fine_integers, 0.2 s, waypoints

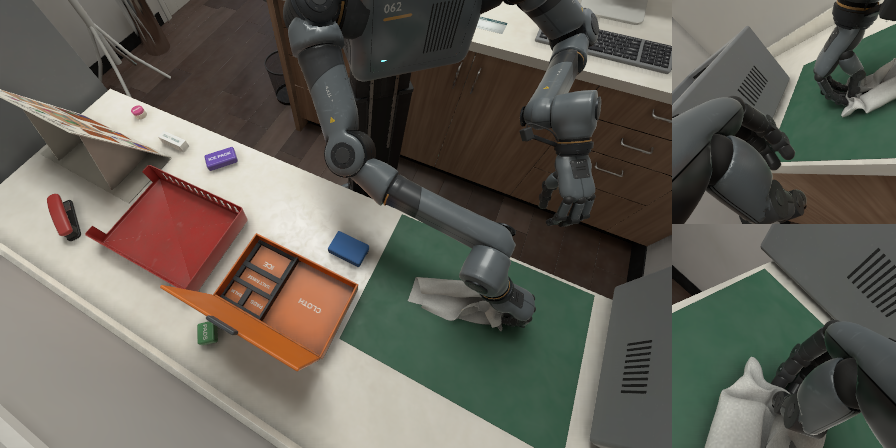R 661 81 17, 1 0 -100, 56 83 1, 0, tips 18 45 119, 25 60 124, 6 62 124, -14 58 121. L 498 228 129, 18 -3 -98, -98 10 -18, 32, tips 17 -23 123, 26 -71 125, 6 -71 124, -15 -71 121. Base. Camera 747 -298 800, -45 5 -89, 22 97 -5
66082,8130,1698,9204,29960,100,0,1762,4525,11945,2472,6017,12365,560,6173,12381,-1354,5787,12124,49811,22751,12882,-20295,22412,-2129,3159,1694,-2270,12329,2569,-7074,12451,560,-7082,12449,-1472,-7090,12095,0,0,0

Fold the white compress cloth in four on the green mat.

66029,7829,1333,9272,29999,-14,0,2173,6824,10743,2272,4117,11665,560,5242,12037,-1364,5697,12126,49864,22721,12858,-20296,22413,-2117,3208,1681,-2256,12320,2570,-7020,12449,560,-7087,12446,-1458,-7031,12091,9,0,5
